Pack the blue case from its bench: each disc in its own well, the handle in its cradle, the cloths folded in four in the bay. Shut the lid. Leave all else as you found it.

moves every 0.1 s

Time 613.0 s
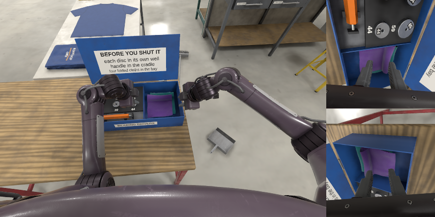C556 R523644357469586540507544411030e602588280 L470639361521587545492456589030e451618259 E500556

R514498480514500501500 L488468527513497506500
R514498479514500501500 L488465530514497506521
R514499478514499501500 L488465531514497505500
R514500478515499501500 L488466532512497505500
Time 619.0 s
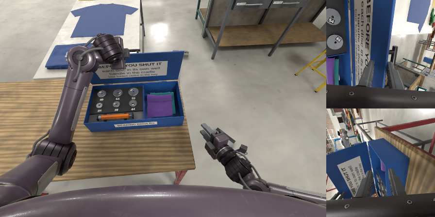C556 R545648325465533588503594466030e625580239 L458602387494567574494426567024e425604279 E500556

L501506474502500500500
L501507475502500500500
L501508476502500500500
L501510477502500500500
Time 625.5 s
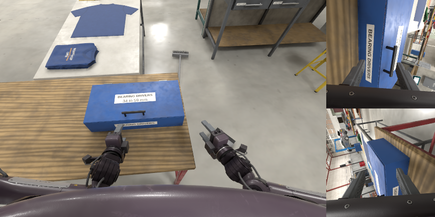C556 R545648325465533588503594466060e625581240 L457645318499553585496415553060e388589260 E500556

L490488475501504497500e482487470
L492490480e486490475
L495493486500502499500e491492482
L498497493e495495490
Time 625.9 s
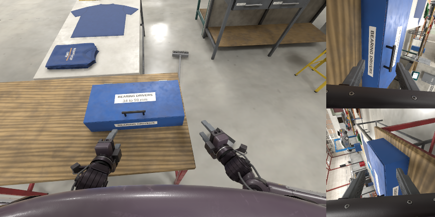C556 R545648325465533588503594466060e625581240 L454641310503553585496415553060e382584249 E500556

hold
hold
hold
hold
R500499498
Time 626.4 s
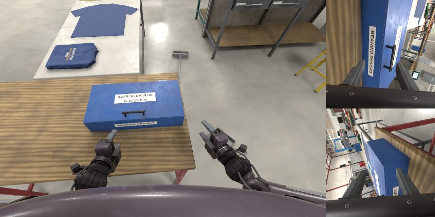C556 R545648325465533588503594466060e625581240 L454642310503553585496415553060e381584248 E500556

hold
R501499498
hold
R500500498
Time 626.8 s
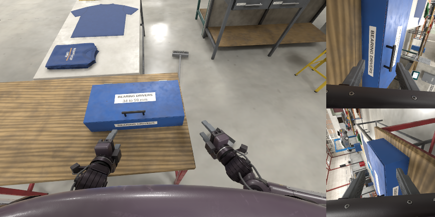C556 R546648325465533588503594466060e625580240 L454642310503553585496415553060e381584248 E500556

hold
hold
hold
hold
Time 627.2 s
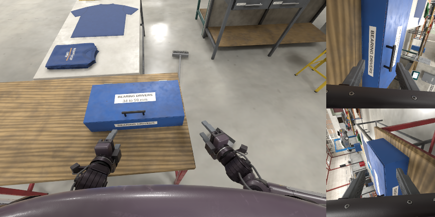C556 R546648325465533588503594466060e625580240 L454642310503553585496415553060e381584248 E500556

hold
hold
hold
hold
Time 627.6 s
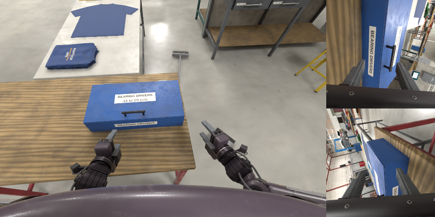C556 R546648325465533588503594466060e625580240 L454642310503553585496415553060e381584248 E500556

done
